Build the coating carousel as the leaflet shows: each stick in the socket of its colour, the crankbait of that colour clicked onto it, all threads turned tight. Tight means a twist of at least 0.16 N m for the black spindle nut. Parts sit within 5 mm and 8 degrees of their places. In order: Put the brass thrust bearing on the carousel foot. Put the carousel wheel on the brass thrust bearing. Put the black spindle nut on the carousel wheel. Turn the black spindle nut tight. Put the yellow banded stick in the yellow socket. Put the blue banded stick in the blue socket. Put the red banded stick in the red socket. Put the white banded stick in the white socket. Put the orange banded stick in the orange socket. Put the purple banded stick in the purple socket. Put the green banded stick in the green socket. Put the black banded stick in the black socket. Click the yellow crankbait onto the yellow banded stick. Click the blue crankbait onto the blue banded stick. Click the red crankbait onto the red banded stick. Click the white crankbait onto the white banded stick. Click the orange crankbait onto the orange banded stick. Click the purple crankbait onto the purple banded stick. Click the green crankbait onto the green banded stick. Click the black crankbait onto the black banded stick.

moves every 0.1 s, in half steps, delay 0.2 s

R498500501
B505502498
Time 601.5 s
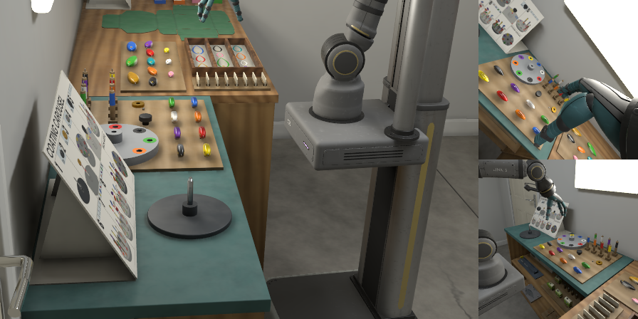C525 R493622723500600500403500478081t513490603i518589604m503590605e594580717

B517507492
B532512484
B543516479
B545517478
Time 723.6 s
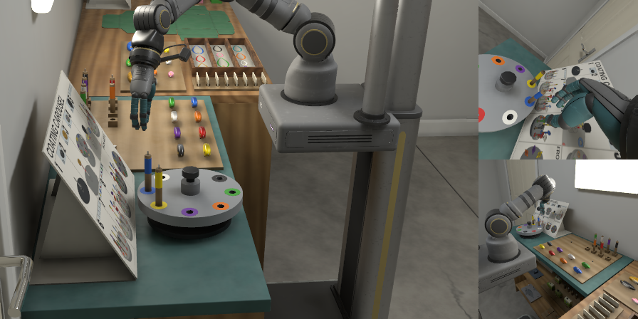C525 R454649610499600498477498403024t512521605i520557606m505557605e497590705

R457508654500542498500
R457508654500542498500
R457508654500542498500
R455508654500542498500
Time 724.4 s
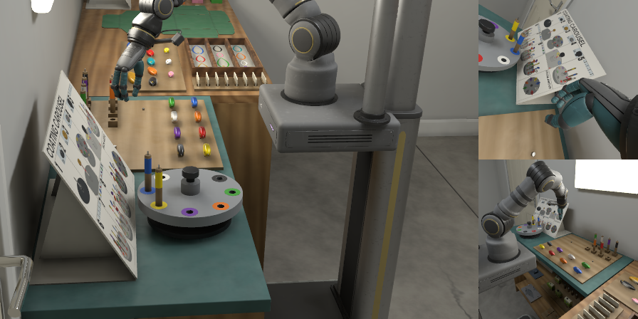C525 R441651657499600499437499422024t512521605i520557606m505557605e512581728

R457508652502542500500
R455508652500542500500
R455508654500542500500
R455508654500542498500
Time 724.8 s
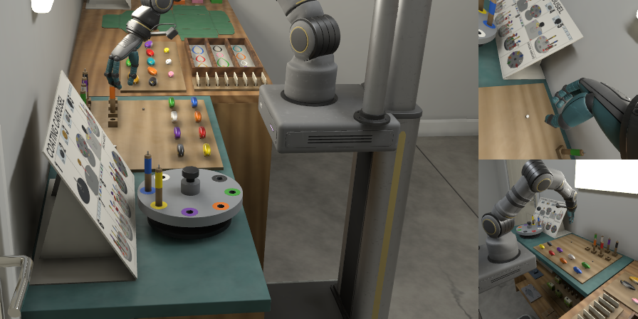C525 R435652677499600499424499435024t512521605i520557606m505557605e517580733

R455508654502542498500
R455508652502542498500
R455508652502542500500
R455506650502542500500e497520524
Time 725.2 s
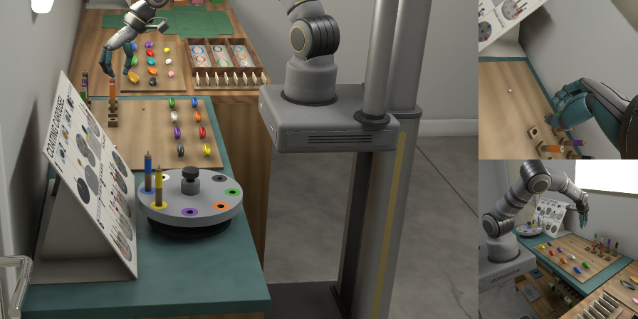C525 R427654703500600499410500456024t512521605i520557606m505557605e520581739

R459508645500540500500e493524523
R465518623500534500500e488526520
R473528594502526500500e487524514
R482538560502516500500e486522509
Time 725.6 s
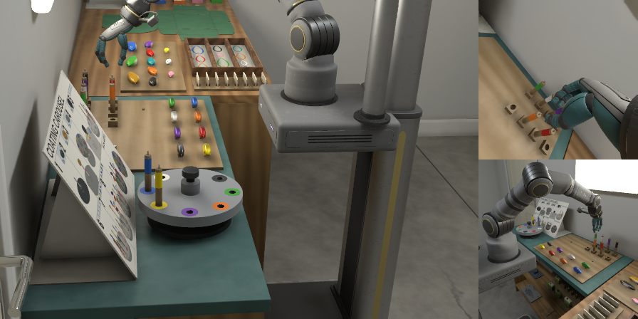C525 R421655725500600499403500476024t512521605i520557606m505557605e520585742

R489544533
R495534513
R499522506500502500500
R500508502
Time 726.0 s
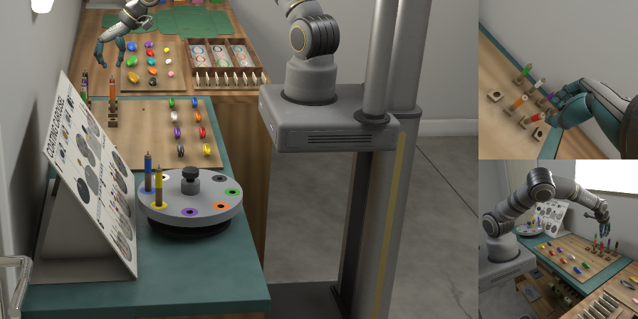C525 R418660733500600500402500483024t512521605i520557606m505557605e518587743

hold
hold
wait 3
R500500498
hold
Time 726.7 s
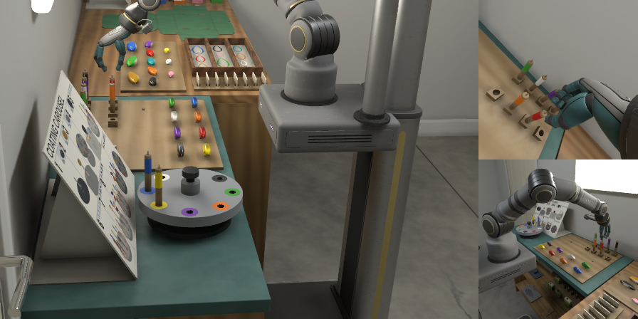C525 R418662733500600500401500483024t512521605i520557606m505557605e517588744

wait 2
R500508498
R500516498
R500532498
R500544498502500500500
R500562498
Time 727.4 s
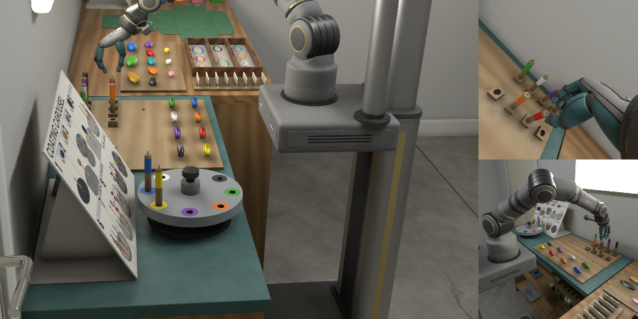C525 R419664733500600500401500483024t512521605i520557606m505557605e517589743

R500574498
R500572500
R500560500
R500540500
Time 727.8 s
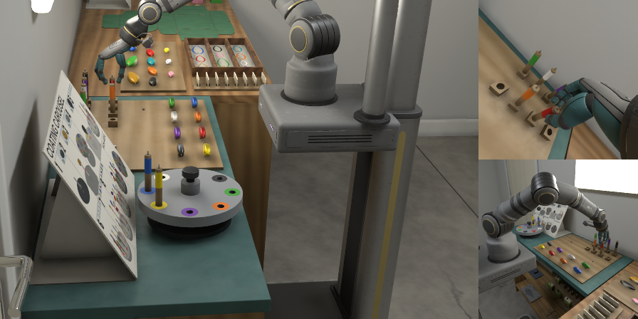C525 R419674733500600500401500483024t512521605i520557606m505557605e514592743

hold
hold
Rt500504500i500496500m500497500
Rt500506500i500494500m500495500
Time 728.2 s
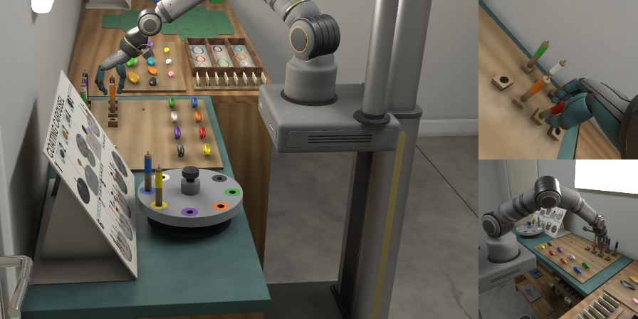C525 R419679732500600501401500483024t512521605i520557606m505557605e512594743

Ri500494500
Rt500505500i500494500m500495500
Rt500505500i500494500m500495500
Rt500505500i500494500m500495500
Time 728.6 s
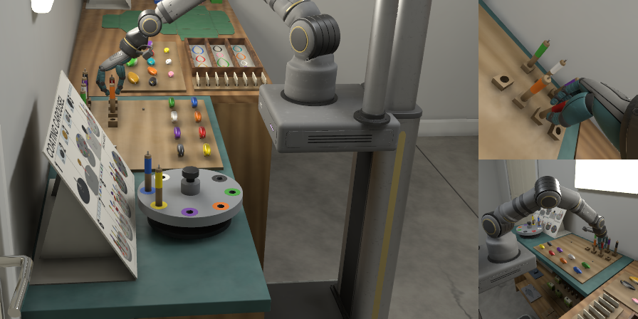C525 R419679733500600501401500483012t513527605i520551606m505553605e512594743

Rt500502500i500493500m500499500
Rt500503499i499497499m500499499
Rt501507497i499498498m500497498
Rt501506498i499499498
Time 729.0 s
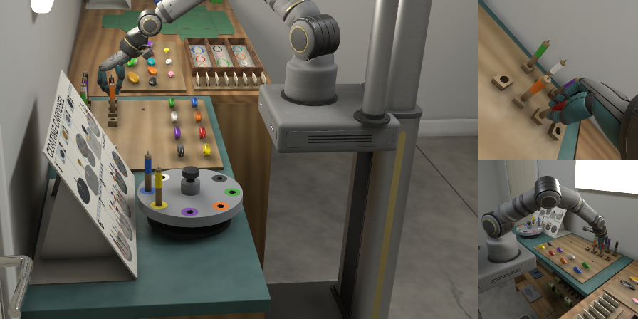C525 R419679733500600501401500483008t513528605i521546607m506551606e512594743

Rt501508499i500498499m500495499
Rt500507499
hold
hold
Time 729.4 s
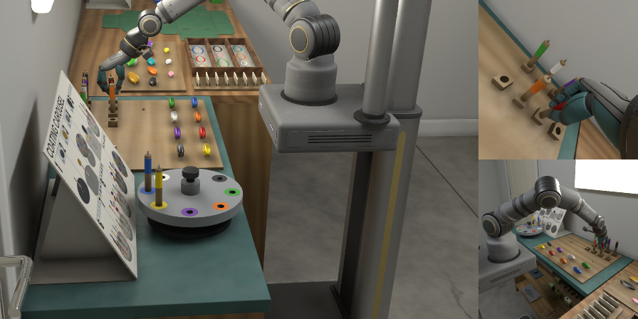C525 R419679733500600501401500483006t513530605i520545606m506551606e512594743

hold
R500484500
R500466500
R503436496
R508414491500498500500
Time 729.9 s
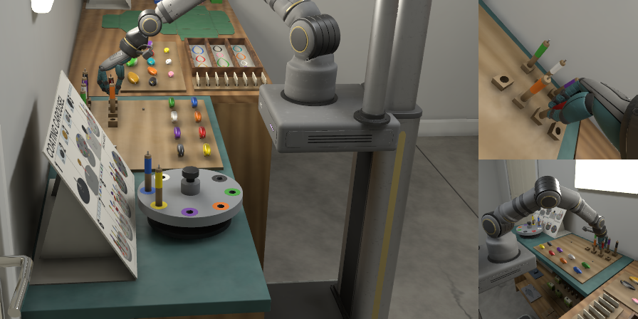C525 R419678733500600501401500483005t513530605i521545606m506551606e513593743

R521398476500492500500
R535398460500486500500
R551420441500478500500e555456501
R562448425498474500500
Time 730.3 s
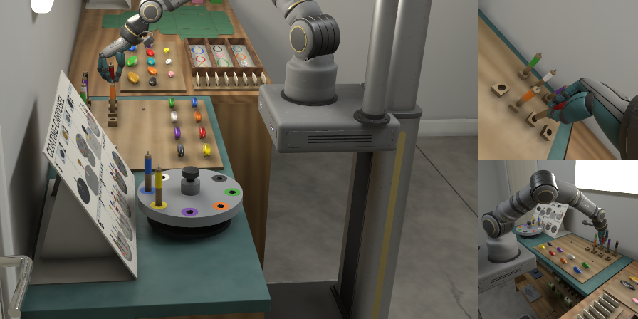C525 R420666731500600501402500482005t513530605i520545606m506551606e518586742

R574472407498468500500
R583488394500464498500
R589496383500460498500
R590498377500460498500
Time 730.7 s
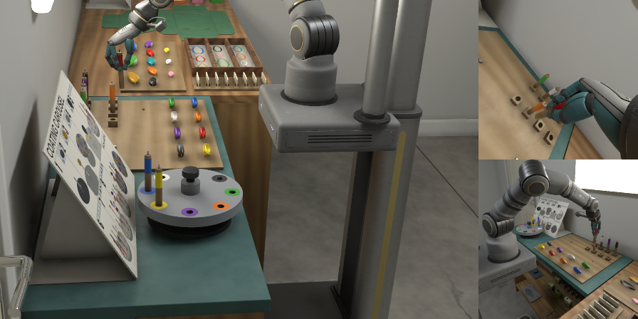C525 R428658722499600500404499471005t513530605i520545606m506551606e524582742

R588500375498458498500
R585500372498458500500
R581500370498458500500
R580500367498458500500
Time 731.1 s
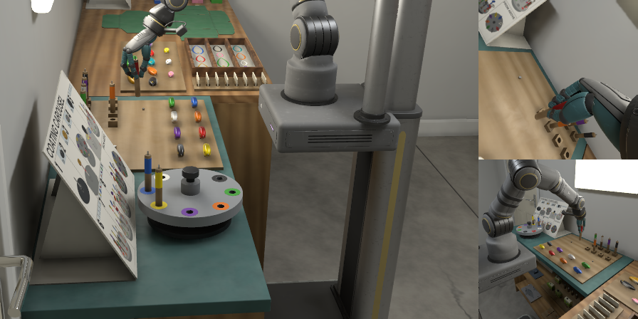C525 R441657704500600501412500452005t513530605i520545606m506551606e530577740

R576500364500458498500
R574500364498458498500e483494482
R570500363498458498500e474496476
R569498363498458500500e465498472
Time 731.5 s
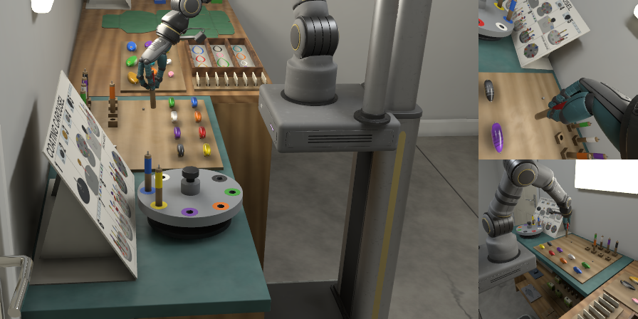C525 R455657681499600501427500432005t513530605i520545606m506551606e531574737

R565498362500460500500e457498463
R561498361500460500500e450500455
R557500360500460500500e444504446
R553498358498460500500e439508439
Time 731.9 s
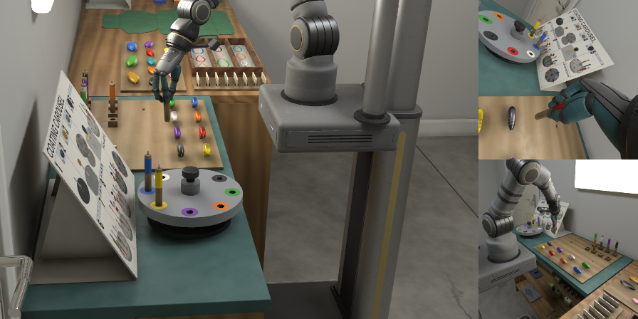C525 R465657660500600500443500418005t513530605i520545606m506551606e525573731

R552498355498458500500e434512432
R547498357498460500500
R545498360498460500500
R539502367498462500500
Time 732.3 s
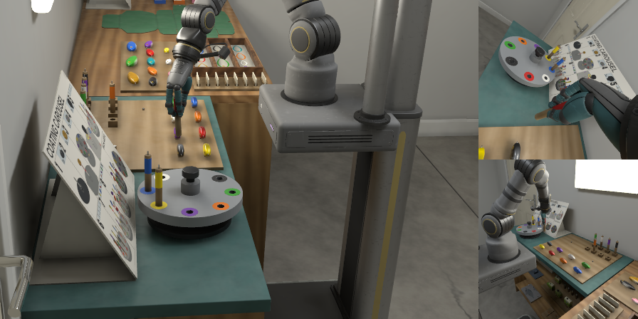C525 R473657638500600500462500408005t513530605i520545606m506551606e516575722

R533512388498468500500
R523524415500476500500
R515534446i499499499m499494497
R508540471
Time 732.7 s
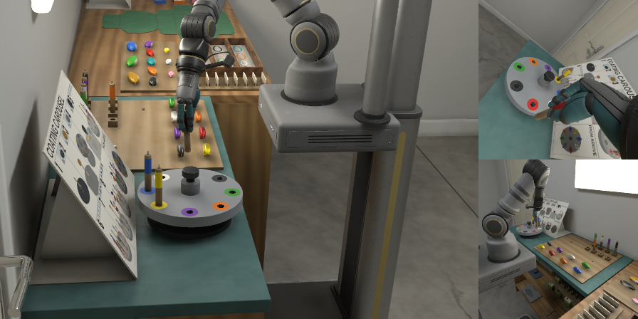C525 R479658619500600500480500402005t513530605i520545606m506551606e507579710

R502532488
hold
hold
hold
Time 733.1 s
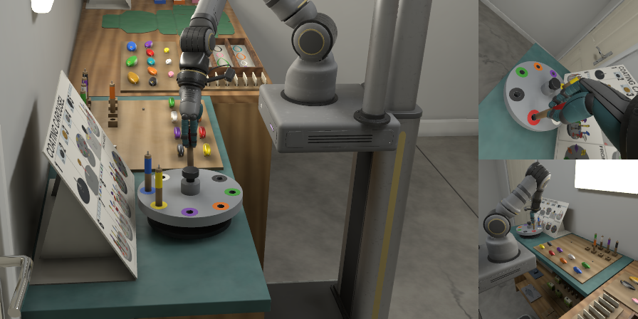C525 R481663613500600500485501401005t513530605i520545605m505550606e504581706

hold
hold
R503502505499500504500
R507506506498498508500
R507508506
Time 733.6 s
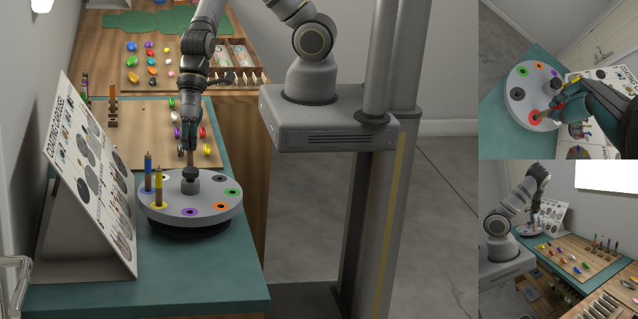C525 R481664613500600500484500401005t513530605i520545605m505550606e504581706

R504508503t498507498i500499500
R502508502
R500508502
R500508502
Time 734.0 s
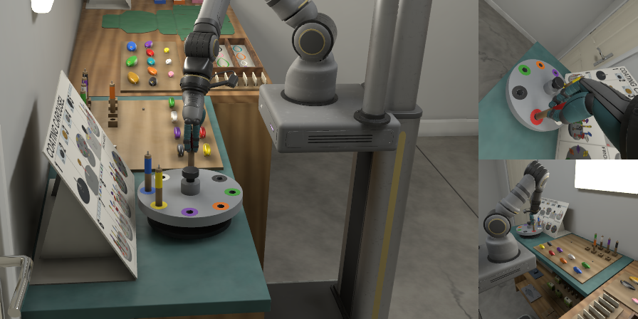C525 R481665614497600500485499401005t513530605i520545606m505550606e505580705

R500508502
hold
hold
hold
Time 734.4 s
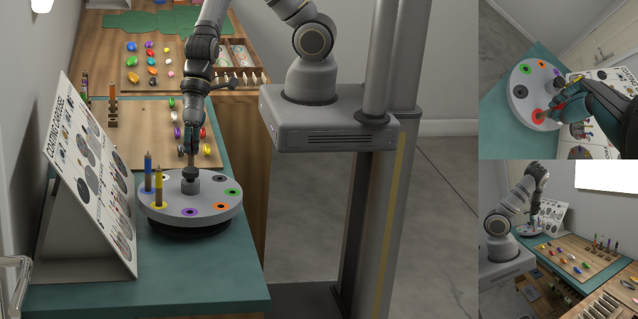C525 R482666614497600500485499401005t512530605i520545606m505550606e505580705

hold
R500508500
R500516500t499505499m500496499
R500520500500502500500t500502500m500499500
R500518500t500499500i500501500m500501500
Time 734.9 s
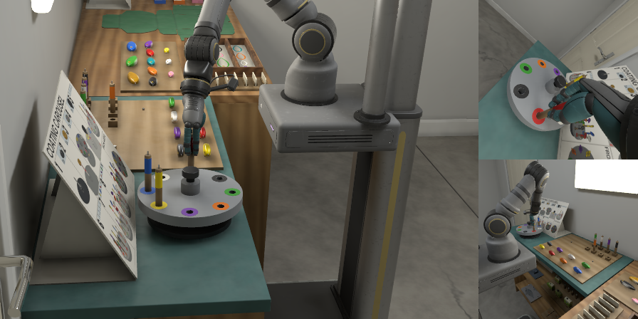C525 R482668614497600500485499401006t512529605i520545606m505550606e505580704

Rt500499500i500502500
Rt500498499i500503500m500502499
Rt500498500i500503500m500502500
R500496502t500495500i500507500m500506500
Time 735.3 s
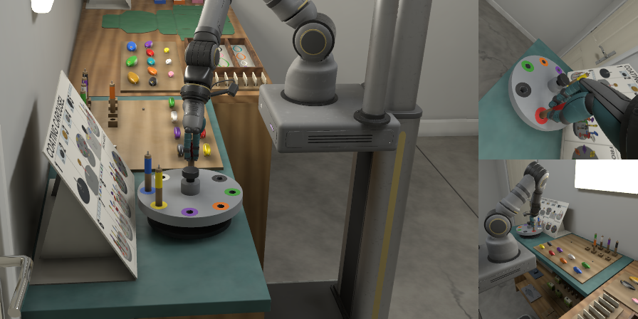C525 R482670614497600500485499401008t512528606i520546606m505552606e505580703

R500480502t500493500i500510500m500507500
R500458502m500504500
R500426502t500497499
R498402502m500499500
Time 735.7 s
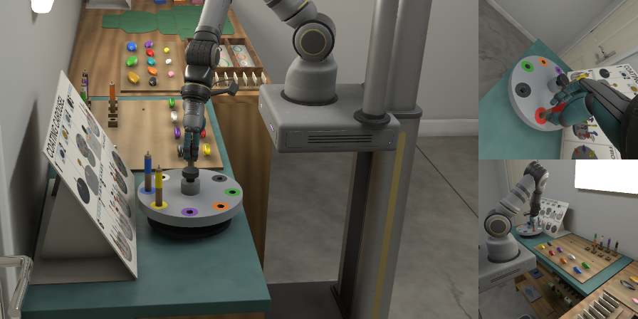C525 R482669614497600500484499401020t512523605i520554606m505558606e505580703

R494396507500502500500e522484541
R489404514500504500500
R475430534500512500500
R458458557500520500500
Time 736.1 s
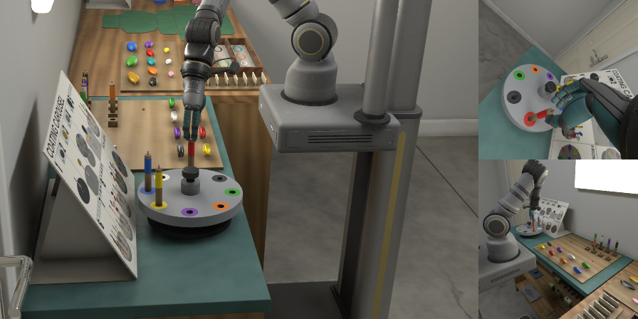C525 R481655614496600500484499401024t512521604i520557606m505557606e508577707

R436482583498530498500
R422496603498538500500
R412504615498544500500
R408508620500546500500
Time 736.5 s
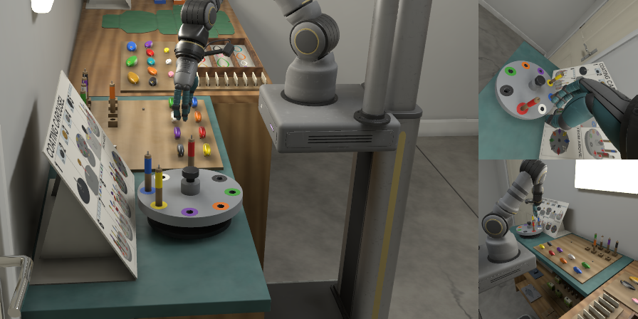C525 R473648624497600500471499404024t512521604i520557606m505557606e513575716

R406510624500546498500
R406510624500548498500
R406508624500548498500
R406508624500548500500
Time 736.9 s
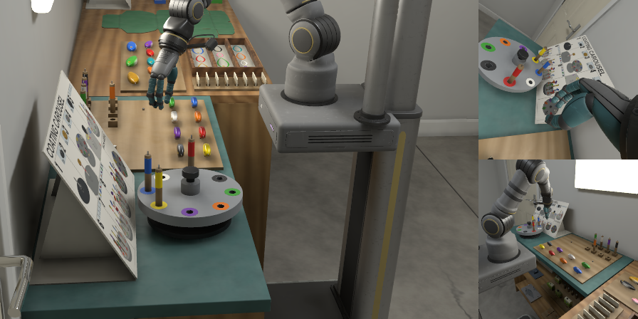C525 R461650640497600500452498413024t512521604i520557606m505557606e517574721

R406508624500546500500
R406508624500546500500
R406508624500546500500
R406508624500548500500e489512514
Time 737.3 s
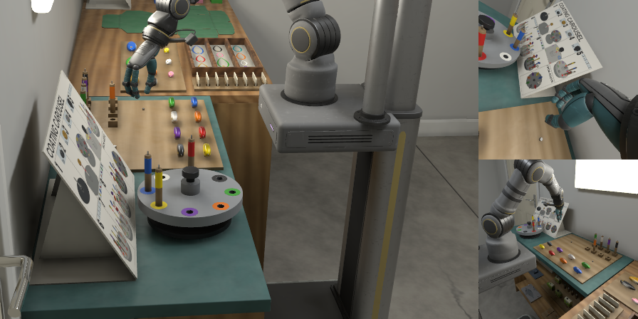C525 R445651661498600500429499429024t512521604i520557606m505557606e520574725

R406508624500548500500e484516511
R406510624500548500500
R406510624500548500500
R406510622500548500500
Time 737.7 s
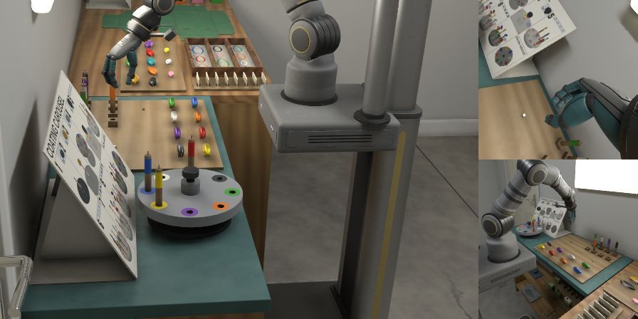C525 R430652680498600500414499449024t512521604i520557606m505557606e517576727

R406508624500546500500
R406508622500546500500
R408508620500546498500
R412512613500544498500
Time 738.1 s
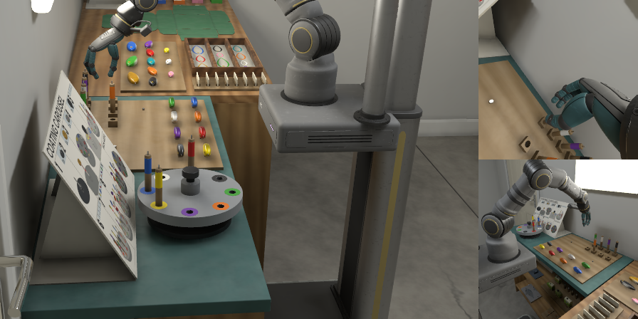C525 R418654696499600500405499469024t512521604i520557606m505557606e514579728

R426520595500538498500
R445530572500528500500
R464540546500518500500
R481544525
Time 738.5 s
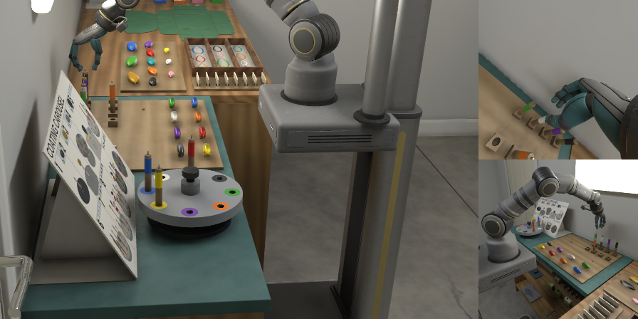C525 R405656713501600500400501491024t512521604i520557606m505557606e506586728

R492534511
R497520504502502502500
hold
hold
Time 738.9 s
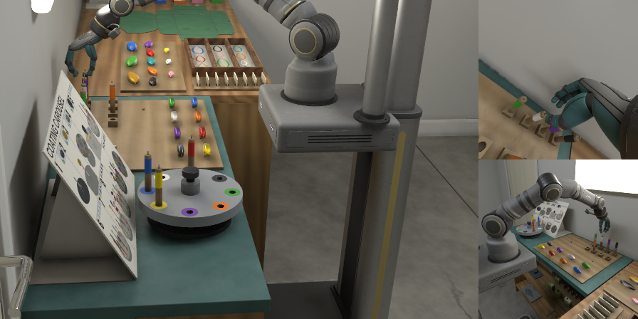C525 R402662717501600500400501496024t512521604i520557606m505557606e502591727

hold
hold
R500508500
R500516500
R500532500
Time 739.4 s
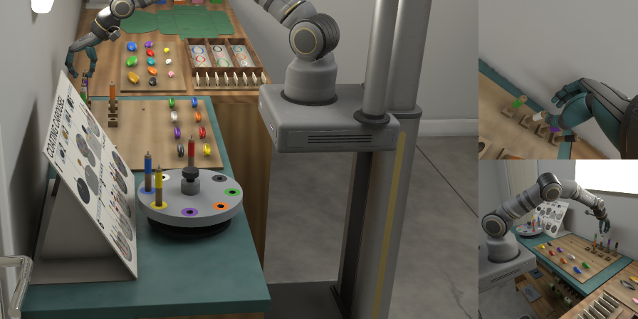C525 R402662717500600500400500497024t512521604i520557606m505557606e502591727

R500544500
R502562500
R500572500e483532505
R502572502
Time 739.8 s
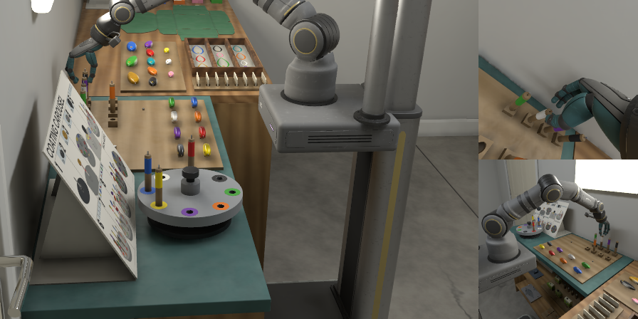C525 R402668717500600500400500497024t512521604i520557606m505557606e501593727

R500560502
R500538500
hold
R500508500
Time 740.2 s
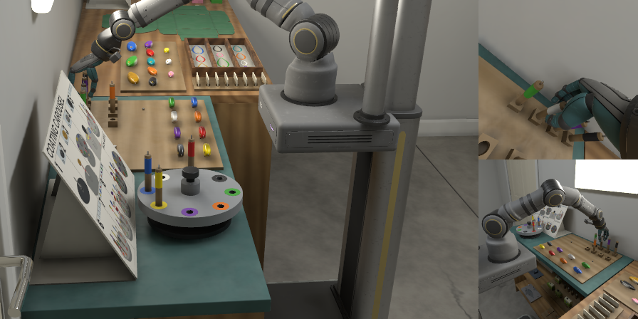C525 R402678717500600500400500497024t512521604i520557606m505557606e498597728

Rt500503500i500496500m500496500
Rt500505500i500494500m500494500
Ri500494500
Rt500504500i500493499m500494499
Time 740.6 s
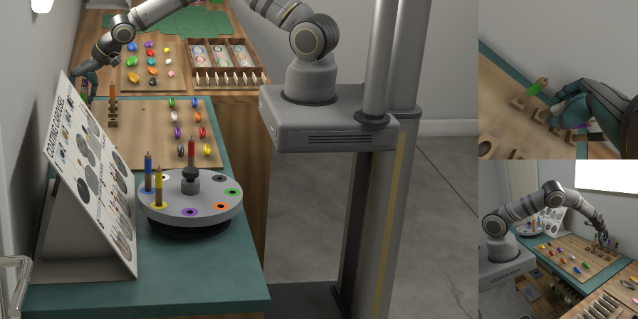C525 R402679717500600500400500497019t512523604i520555606m505555606e498598727

Rt500504500i500494499m500494499
Rt500504500i500494500m500494500
Rt500502500m500495500
Ri499500499m500499499
